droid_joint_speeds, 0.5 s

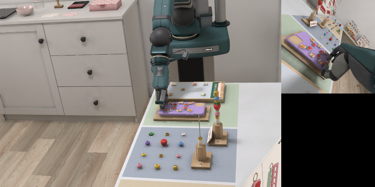R joints 7 30 101 8 -2, 677 -62 28, 6 -3 -100, 99 -9 7, 10, tips 18 29 107, 18 64 108, 7 44 74. Torso joints 472. Camera 1908 85 733, -87 -16 -46, -11 99 -12

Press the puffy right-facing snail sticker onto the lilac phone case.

[0.01, 0.01, -0.09, 0.18, 0.05, 1.00, 0.000, 0.013, -0.002, 0.002, -0.017, 0.000, 0.000, 0.000, 0.000, 0.000]
